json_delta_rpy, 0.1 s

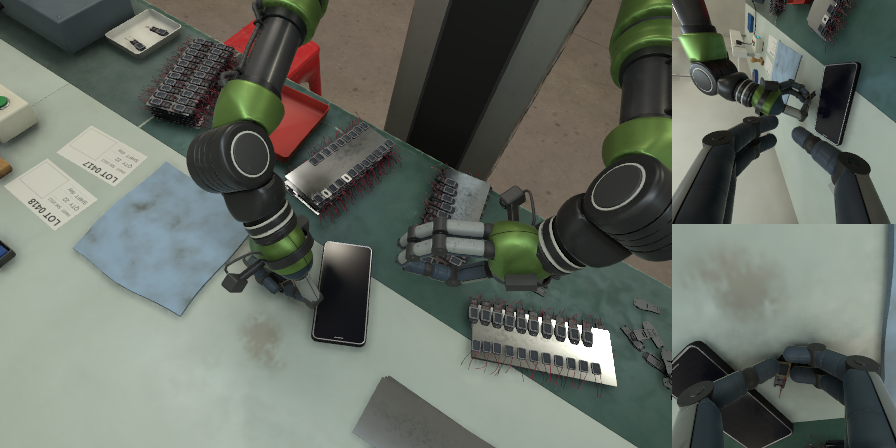R 413 -29 0, 1 3 -100, -10 -99 -4, 6, tips 0 -13 129, 12 8 131, -12 13 131. L 345 112 148, 38 -82 -42, -18 38 -91, 15, tips 0 17 146, 12 -15 147, -12 -15 147. Camera 637 151 621, -49 -25 -84, -56 82 9

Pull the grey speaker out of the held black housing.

{"right": {"grip": 0.03, "thumb": {"thumb_x": 0.0, "thumb_y": 3.2, "thumb_z": -1.3}, "index": {"index_x": 0.0, "index_y": 2.8, "index_z": -0.9}, "middle": {"middle_x": 0.0, "middle_y": -3.2, "middle_z": -0.3}}, "left": {"grip": 0.11}}
